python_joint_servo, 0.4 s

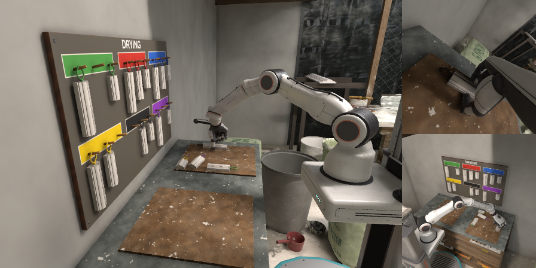R joints 44 63 62 -60 47 73, 564 -616 789, 0 0 -100, -11 -99 0, 24, tips 23 35 156, 23 99 157, 9 61 96, -14 57 86, -30 57 77. Torso joints 537. Base. Camera 505 857 1382, 9 -94 -32, -100 -9 -1
arm.servo_j([0.768, 1.096, 1.085, -1.039, 0.824, 1.274])
arm.gripper.move(0.024)
arm.move_thumb(0.023, 0.035, 0.156)
arm.move_index(0.023, 0.099, 0.157)
arm.move_middle(0.009, 0.061, 0.096)
arm.move_ring(-0.014, 0.057, 0.086)
arm.move_little(-0.030, 0.057, 0.077)
torso.move(0.537)
base.move(0.000, 0.000, 0.000)

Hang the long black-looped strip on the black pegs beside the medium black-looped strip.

arm.servo_j([0.768, 1.020, 1.153, -1.012, 0.800, 1.278])
arm.gripper.move(0.009)
arm.move_thumb(0.024, 0.044, 0.152)
arm.move_index(0.025, 0.090, 0.153)
arm.move_middle(0.009, 0.062, 0.091)
arm.move_ring(-0.015, 0.059, 0.081)
arm.move_little(-0.030, 0.059, 0.073)
